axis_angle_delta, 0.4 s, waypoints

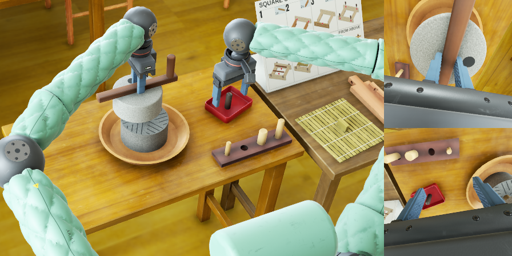R 668 -388 1007, 1 1 -100, 0 100 1, 88. L 827 -186 1012, 0 0 -100, 99 -11 0, 24. Camera -312 531 2189, 55 -45 -70, -57 -82 8

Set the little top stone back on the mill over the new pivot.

right position: -0.4 -0.4 0.2; rotation: -0.94 0.35 -0.01 0.5; gripper: 9.0
left position: -1.0 -2.1 0.8; rotation: 0.53 -0.03 -0.85 0.1; gripper: 0.0
